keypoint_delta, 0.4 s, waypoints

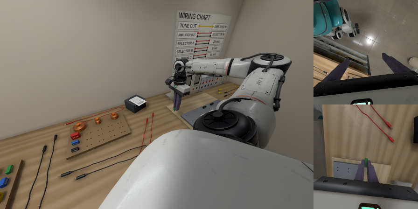R 124 394 532, 1 100 0, -49 0 87, 11. L -324 214 -299, 0 100 0, -44 0 -90, 128. Base. Head -64 35. Camera 1356, 0 57 82, 100 0 0

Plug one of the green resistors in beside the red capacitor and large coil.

R358500466493500508504499490 L500500500 B500500500 E500500
